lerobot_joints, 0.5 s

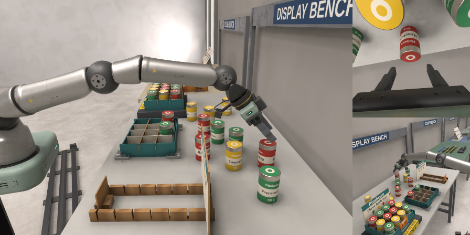R joints 15 69 2 30 -12 42 -164, 877 -242 124, 59 -27 -77, 42 91 0, 69. Torso joints 480. Base. Camera 467 -835 449, 18 91 -36, 98 -21 -5
{"j1.pos": 15.0, "j2.pos": 68.8, "j3.pos": 1.9, "j4.pos": 30.0, "j5.pos": -12.0, "j6.pos": 42.1, "j7.pos": -164.1, "grip.pos": 63, "t1.pos": 479.6, "forward.pos": 0.0, "left.pos": 0.0, "turn_left.pos": 0.0}

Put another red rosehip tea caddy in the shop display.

{"j1.pos": 14.8, "j2.pos": 70.7, "j3.pos": 1.5, "j4.pos": 32.6, "j5.pos": -12.6, "j6.pos": 37.5, "j7.pos": -162.8, "grip.pos": 63, "t1.pos": 479.6, "forward.pos": 0.0, "left.pos": 0.0, "turn_left.pos": 0.0}
